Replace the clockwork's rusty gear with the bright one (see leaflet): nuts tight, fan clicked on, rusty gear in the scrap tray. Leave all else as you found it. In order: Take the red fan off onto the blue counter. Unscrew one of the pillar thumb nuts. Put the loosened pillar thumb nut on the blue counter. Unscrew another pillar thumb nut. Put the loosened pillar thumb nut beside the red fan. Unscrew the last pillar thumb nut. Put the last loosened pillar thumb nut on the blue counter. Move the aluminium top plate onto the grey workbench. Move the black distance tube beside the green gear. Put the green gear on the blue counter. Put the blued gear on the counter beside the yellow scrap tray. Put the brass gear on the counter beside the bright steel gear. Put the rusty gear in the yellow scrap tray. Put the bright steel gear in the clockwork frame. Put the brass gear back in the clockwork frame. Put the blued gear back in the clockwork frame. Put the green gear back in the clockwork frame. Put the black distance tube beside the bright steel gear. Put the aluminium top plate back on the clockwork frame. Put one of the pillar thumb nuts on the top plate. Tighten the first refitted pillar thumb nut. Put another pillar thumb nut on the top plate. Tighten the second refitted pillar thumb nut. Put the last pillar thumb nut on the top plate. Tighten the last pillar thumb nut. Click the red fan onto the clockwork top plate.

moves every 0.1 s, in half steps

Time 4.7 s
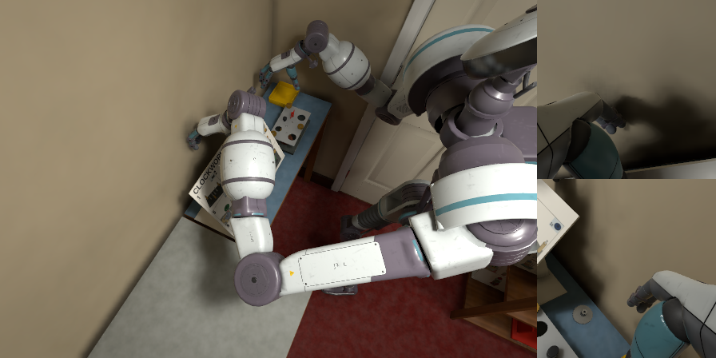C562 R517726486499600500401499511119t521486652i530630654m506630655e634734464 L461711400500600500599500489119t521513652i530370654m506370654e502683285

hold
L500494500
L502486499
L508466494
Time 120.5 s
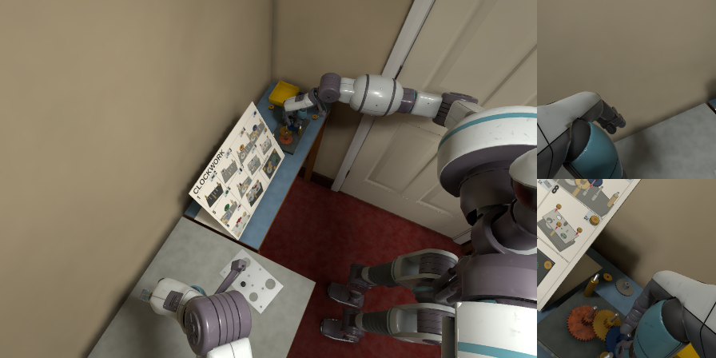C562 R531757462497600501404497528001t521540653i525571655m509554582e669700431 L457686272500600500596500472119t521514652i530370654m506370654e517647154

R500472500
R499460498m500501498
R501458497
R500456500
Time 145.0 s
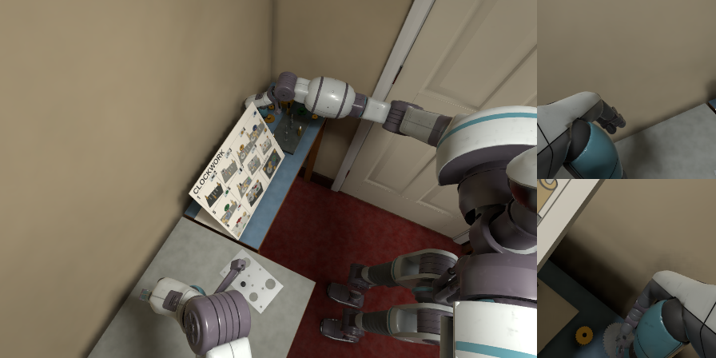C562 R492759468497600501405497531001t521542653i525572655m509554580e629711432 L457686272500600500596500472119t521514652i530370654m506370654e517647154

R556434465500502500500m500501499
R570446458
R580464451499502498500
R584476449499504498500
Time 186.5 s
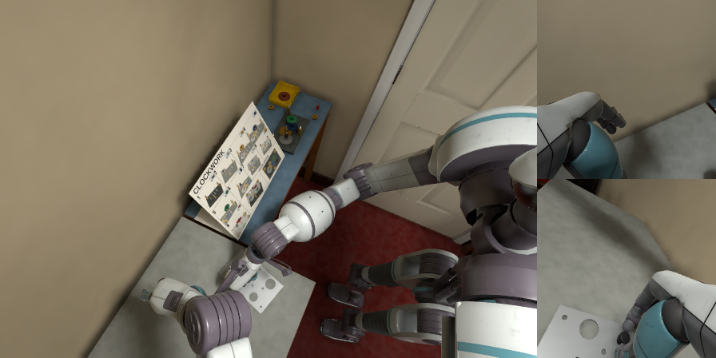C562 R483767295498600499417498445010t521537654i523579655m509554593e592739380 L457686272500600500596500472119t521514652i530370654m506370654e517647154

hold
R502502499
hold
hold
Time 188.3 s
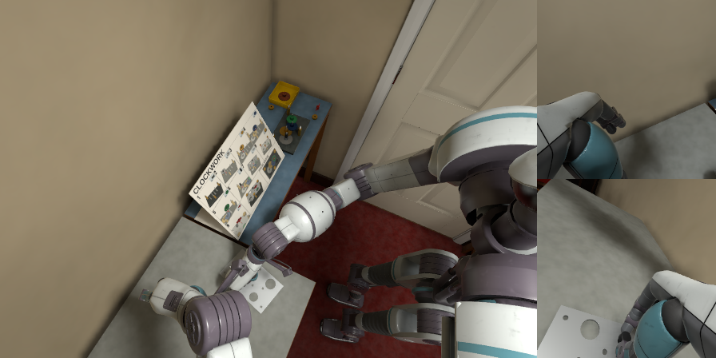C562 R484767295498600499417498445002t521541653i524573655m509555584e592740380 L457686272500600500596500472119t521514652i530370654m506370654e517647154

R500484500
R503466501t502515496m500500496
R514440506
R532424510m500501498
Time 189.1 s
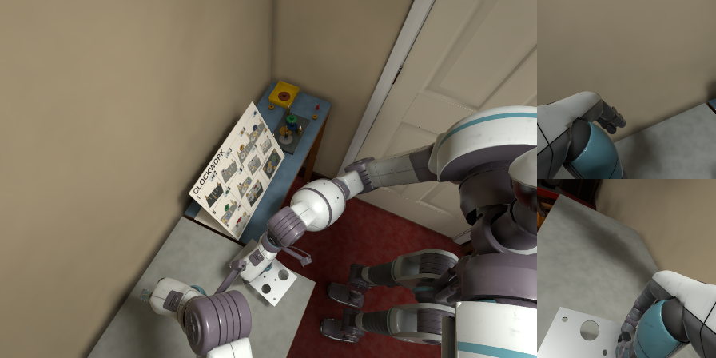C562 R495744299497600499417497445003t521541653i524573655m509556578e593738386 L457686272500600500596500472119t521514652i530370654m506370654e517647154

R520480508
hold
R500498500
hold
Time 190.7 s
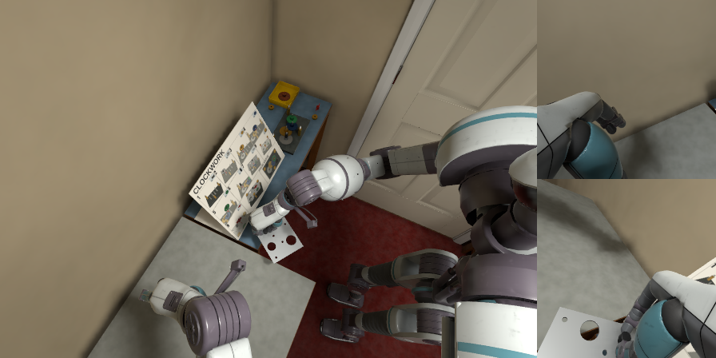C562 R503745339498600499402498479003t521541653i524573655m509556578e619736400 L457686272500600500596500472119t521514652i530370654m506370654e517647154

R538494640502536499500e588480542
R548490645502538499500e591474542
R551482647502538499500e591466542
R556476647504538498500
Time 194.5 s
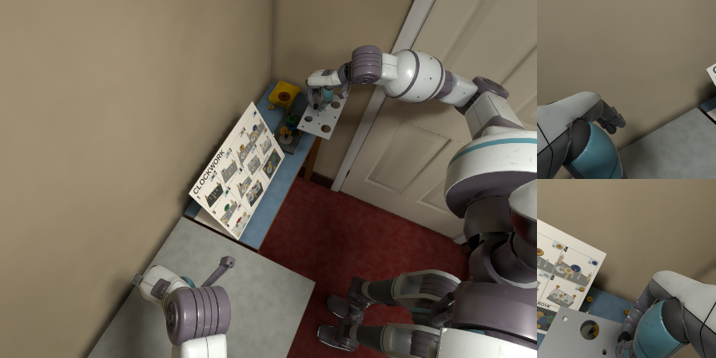C562 R547699436500600501423500564003t521541653i524573655m509556578e677680425 L451686278500600500592500460119t521514652i530370654m506370654e496647153

R472498511498494501500 B500515482
R473498510501494502500 B500514484
R477500508501494502500e489482513 B500513485
R479500507500494500500 B501511487
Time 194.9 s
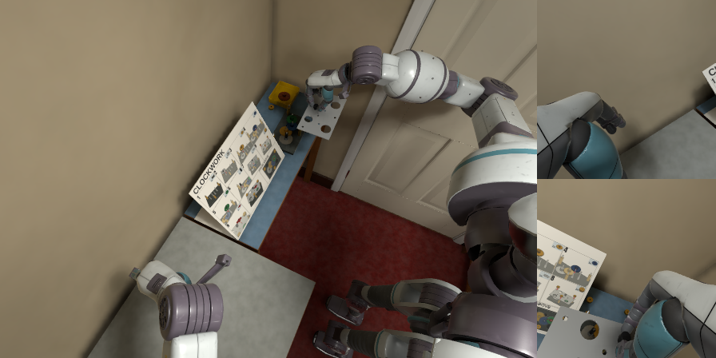C562 R547700436500600501423499564003t521541653i524573655m509556578e678676420 L449686280500600500590500455119t521514652i530370654m506370654e487647154

R481498508500496500500 B501509488
R486498508498496501500 B500508491
R492502506 B500506493
R496498502 B500504496
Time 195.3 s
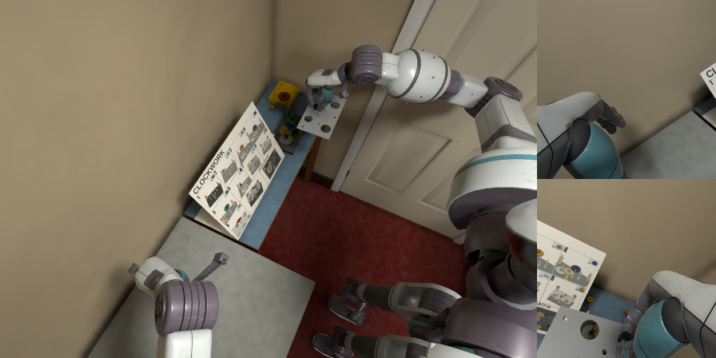C562 R546700436500600500423500564003t521541653i524573655m509556578e679673417 L448686282500600500588500453119t521514652i530370654m506370654e482647154

R497498499
hold
hold
hold
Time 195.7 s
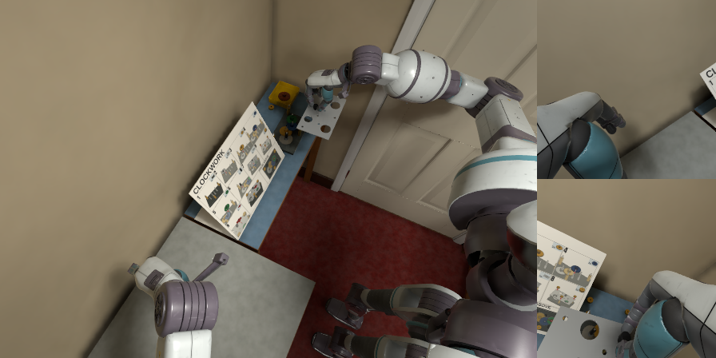C562 R546699436500600500423500564003t521541653i524573655m509556578e679673417 L448686282500600500588500453119t521514652i530370654m506370654e482647154

hold
hold
R484498517
R466500538
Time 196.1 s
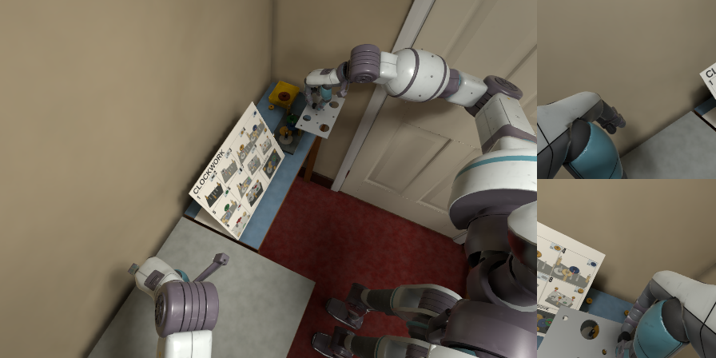C562 R544699438500600501423500564003t521541653i524573655m509556578e678672417 L448686281500600500588500453119t521514652i530370654m506370654e482647154

R455508556e463464529
R451518560e455504517
R449528561e442544506
R446548560
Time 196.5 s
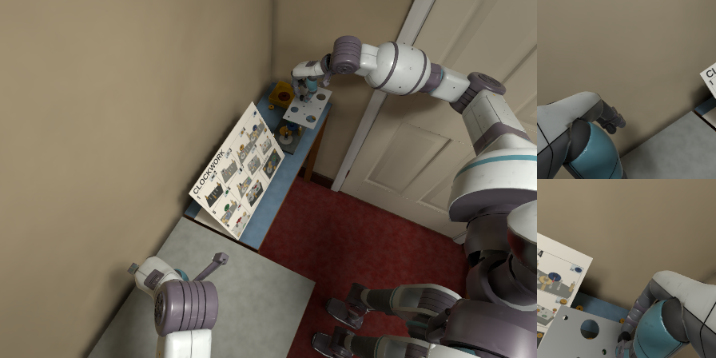C562 R535703449500600500423500564003t521541653i524573655m509556578e668672421 L447686282500600500588500453119t521514652i530370654m506370654e482647154

R448566559
R456580553
R465594541
R473602530
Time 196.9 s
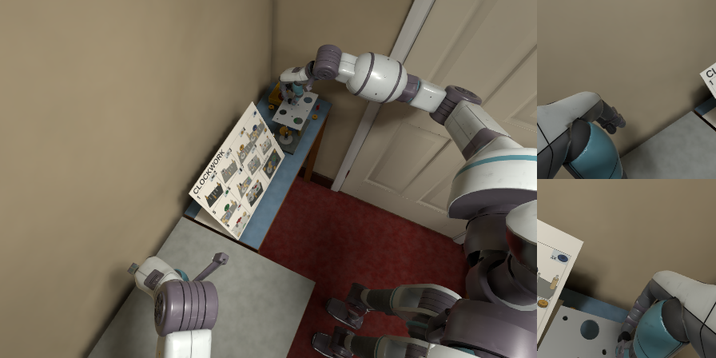C562 R525722462500600499423501564003t521541653i524573655m509556578e657684420 L448686282500600500588500453119t521514652i530370654m506370654e482647154

R481600519
R490596512
R496578505
R498550501
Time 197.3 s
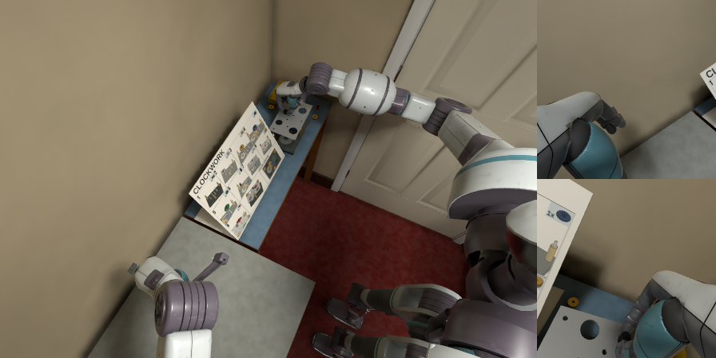C562 R523740464500600500423500564003t521541653i524573655m509556578e653693416 L448686282500600500588500453119t521514652i530370654m506370654e482647154

R500528500
R502520499
R499516498
hold
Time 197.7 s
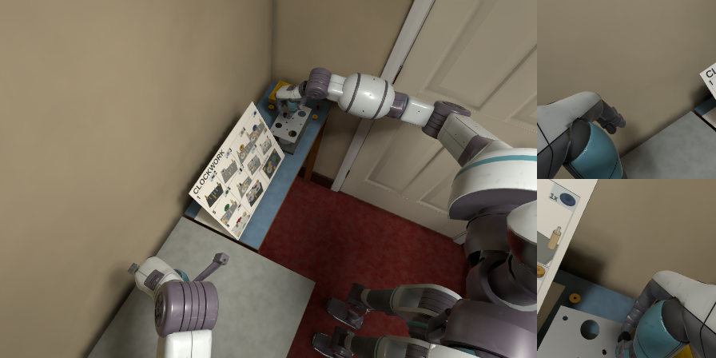C562 R523744464500600500423500564003t521541653i524573655m509556578e653695414 L448686282500600500588500453119t521514652i530370654m506370654e482647154

hold
hold
hold
hold
R501502502499500498500
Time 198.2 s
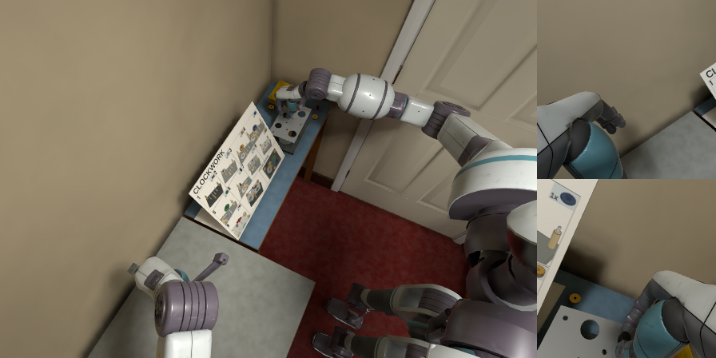C562 R522744464500600500424500564003t521541653i524573655m509556578e653695414 L448686282500600500588500453119t521514652i530370654m506370654e482647154

R502506504496500497500
hold
R501502502498500501500
hold
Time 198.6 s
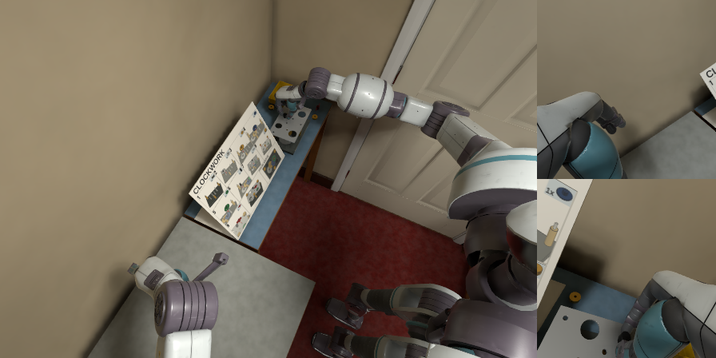C562 R523745465500600499423501564003t521541653i524573655m509556578e653695414 L448686282500600500588500453119t521514652i530370654m506370654e482647154

hold
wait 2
R499500498
R499502498
R500506500
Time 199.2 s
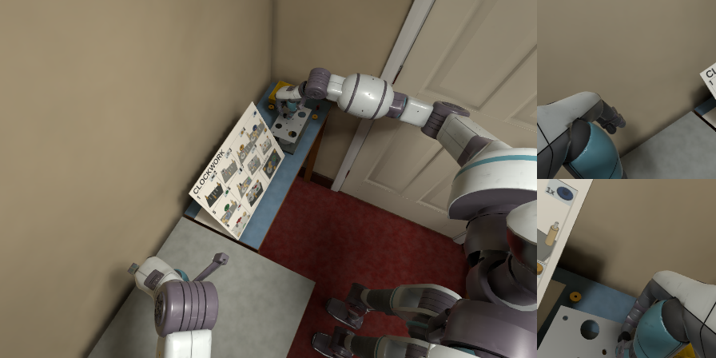C562 R523746465500600499423501564003t521541653i524573655m509556578e653695414 L448686282500600500588500453119t521514652i530370654m506370654e482647154

R500510500
R500514500
R500516500
R500516500
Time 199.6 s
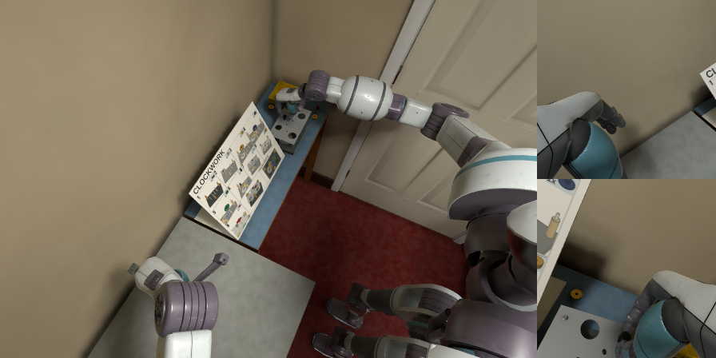C562 R523748465500600499424501564003t521541653i524573655m509556578e652697414 L448686282500600500588500453119t521514652i530370654m506370654e482647154

R500514500
hold
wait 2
R500502500t502512497i502490497
Rt501504499i501496499
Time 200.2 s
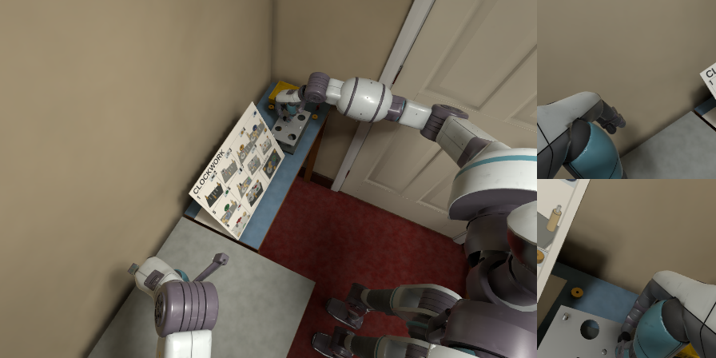C562 R523750465500600499424501564004t521540653i524573655m509556578e652697413 L448686282500600500588500453119t521514652i530370654m506370654e482647154

Rt500499500i500501500
hold
Ri500501500
Rt500499500i500501500
Rt500497500i499504500
Rt500494500i498508500m500499503
Rt500496500i498510500m500500505
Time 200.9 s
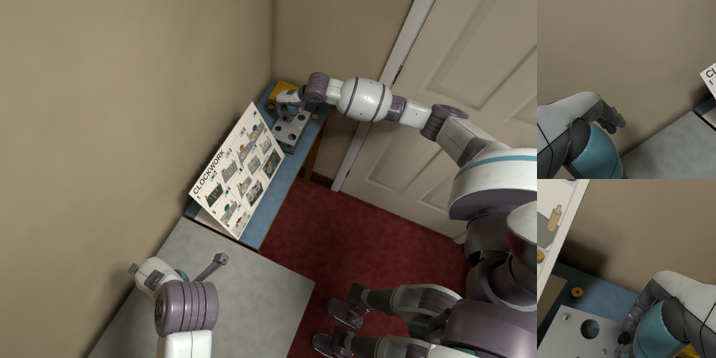C562 R523750465500600499424501564011t521534653i523578654m509555580e652697413 L448686282500600500588500453119t521514652i530370654m506370654e482647154

Ri498509501m500497507
R500500500i499507501m500499508
R500482500m500501505
R496464500498498501500t500501500m500501505
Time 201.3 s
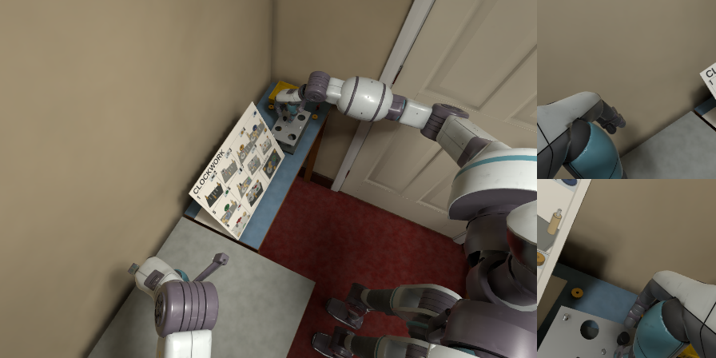C562 R523748465500600499423501564016t521533653i522586655m509554588e653697413 L448686282500600500588500453119t521514652i530370654m506370654e482647154

R483450498496492502500i500498500
R471456493493482504500i500496500m499500503
R452480487489468508500m499500502
R432510484483458511500i500498500
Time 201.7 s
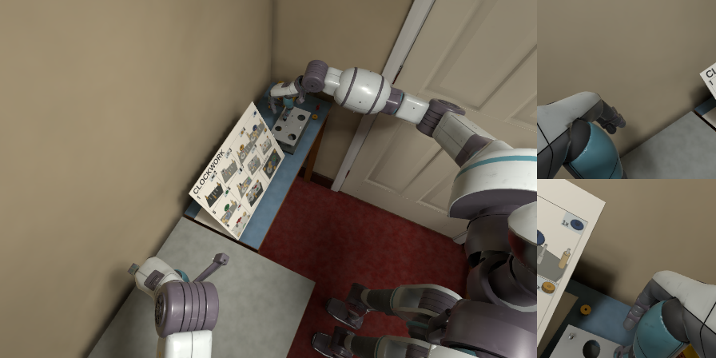C562 R515741462497600492413501550013t521534653i523583655m508554592e648694416 L448686281500600500588500453119t521514652i530370654m506370654e482647154

R420542481478450514500
R414560483476446515500
R415572482477448512500
R423574482480454509500
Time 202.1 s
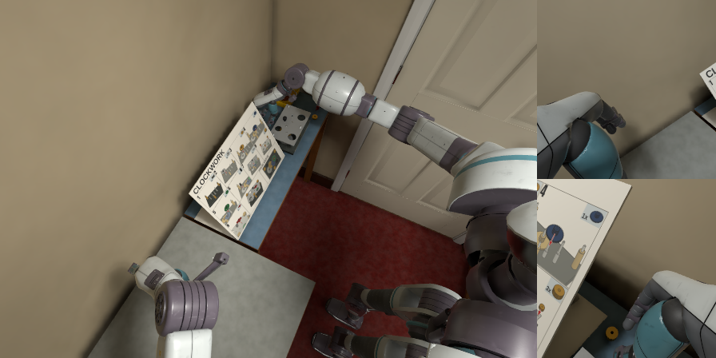C562 R497754458495596474401499514013t521534653i523583655m508554592e626701414 L448686282500600500588500453119t521514652i530370654m506370654e482647154

R441562484485466506500
R462546488490478503500
R484524495
hold
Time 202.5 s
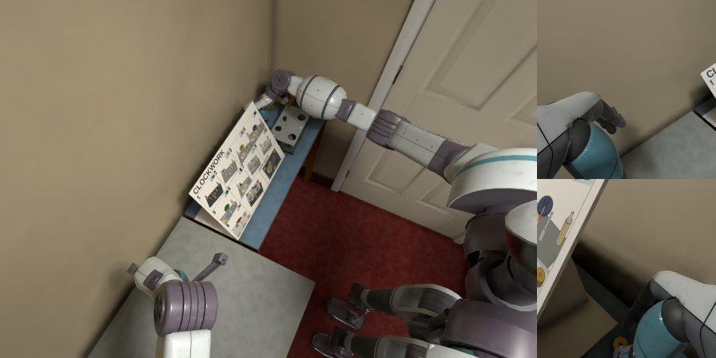C562 R490763455497594467400497500013t521534653i523583655m508554592e607702410 L447686282500600500588500453119t521514652i530370654m506370654e482647154

hold
hold
hold
hold
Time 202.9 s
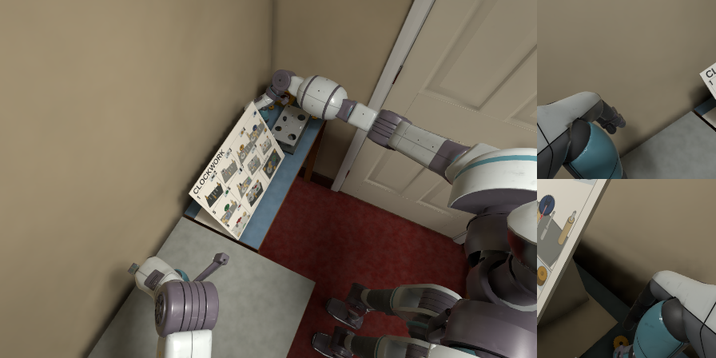C562 R490763455497595468400497500013t521534653i523583655m508554592e607702410 L448686282500600500588500453119t521514652i530370654m506370654e482647154

hold
hold
R500514500
R499528498
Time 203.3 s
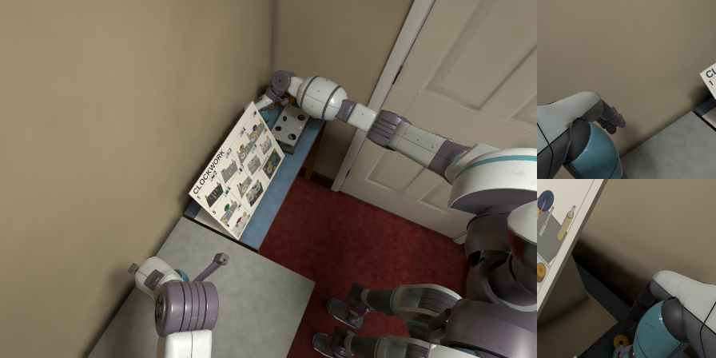C562 R490764455497595468400497500013t521534653i523583655m508554592e607702410 L448686282500600500588500453119t521514652i530370654m506370654e482647154

R499530498
R498518501
R501508502
R502506499
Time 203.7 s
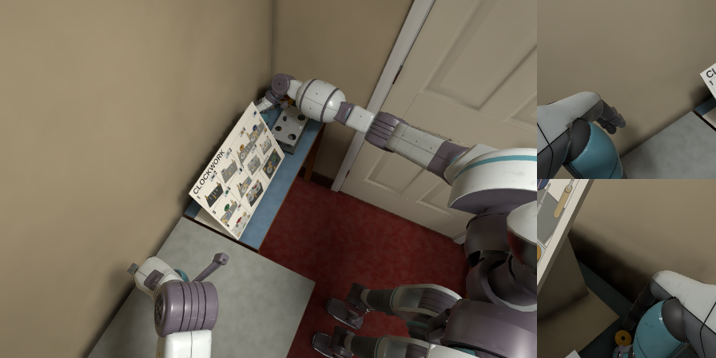C562 R490767455497595468400497501013t522534653i523583655m508554592e606703409 L448686282500600500588500453119t521514652i530370654m506370654e482647154

hold
Rt500499500
Rt500501500i501496500
Rt500504500i501493500
Ri501493500
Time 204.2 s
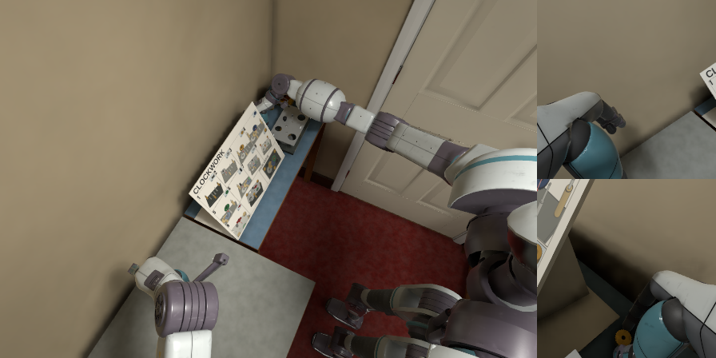C562 R490767455498595468400498501011t522535653i523580655m508554592e606703409 L448686282500600500588500453119t521514652i530370654m506370654e482647154

Rt500505500i501493500
Rt500502499i500496499
Rt500507498i501493497m500500499
Rt501512497i502489496m501500496
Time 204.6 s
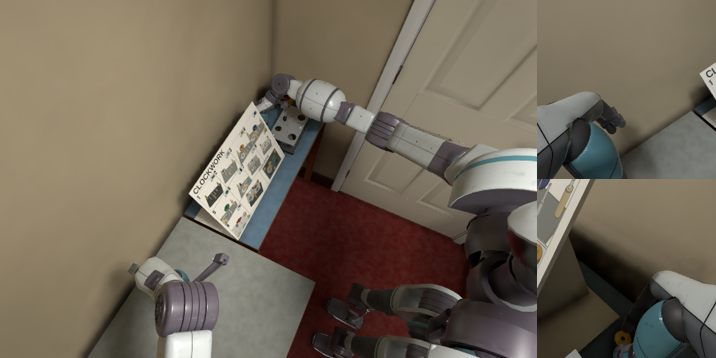C562 R490767455498595468400498501009t522536654i524576656m508554592e606703409 L448686282500600500588500453119t521514652i530370654m506370654e482647154

Rt501513497i502489497
Rm500500496
Rm500500496
Rm500500496
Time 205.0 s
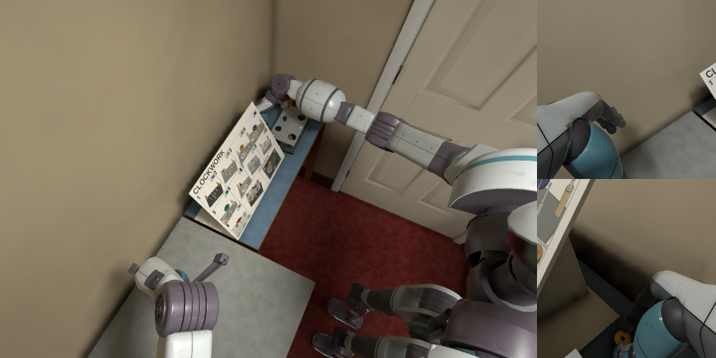C562 R490767455498595468400498501008t522536653i524575655m509554588e606703409 L448686282500600500588500453119t521514652i530370654m506370654e482647154

Rm500500496
hold
R499502498m500500496
R499486498
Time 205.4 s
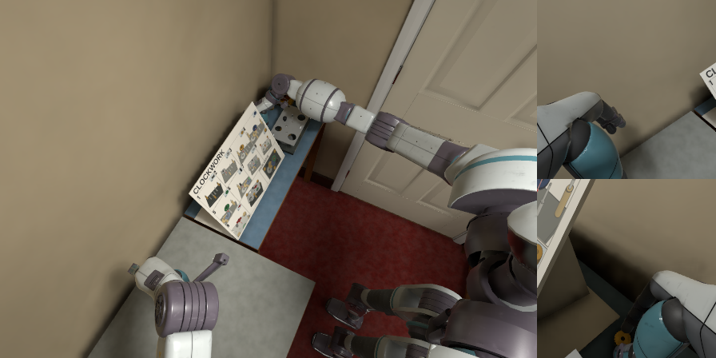C562 R490767455498595468400498500008t522536653i524575655m509554582e606703409 L448686282500600500588500453119t521514652i530370654m506370654e482647154

R502466499
R510440497500498500500t501509498i501493498m500501498
R522424490t501506499i500496499
R540422481498498501500t501507498i500495498m500501500
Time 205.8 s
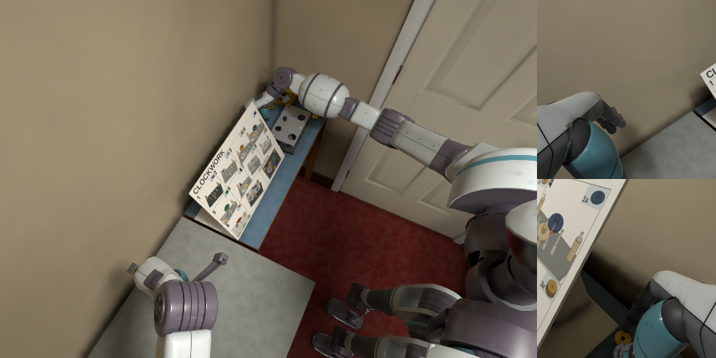C562 R492756454498595468400498500008t522537653i524575655m509555579e612701412 L447686282500600500588500453119t521514652i530370654m506370654e482647154

R555430475498496501500t501508498i501493498
R565450470498494501500t501509498i501492498e584488517
R567468469497494499500t501510498i502490497m500500499
R555492475497496499500i502489497
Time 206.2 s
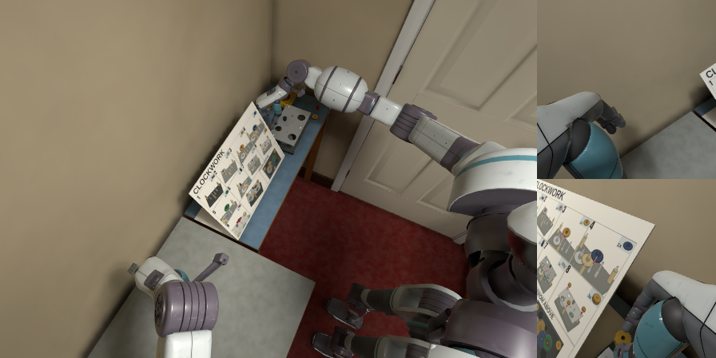C562 R503745449498595469400497497008t522537653i524576655m509556580e630699415 L448686282500600500588500453119t521514652i530370654m506370654e482647154

R536506483t501512497i502488496
R516510492497498499500
R504504498t501508498i501492498
Rt500505499i500495499
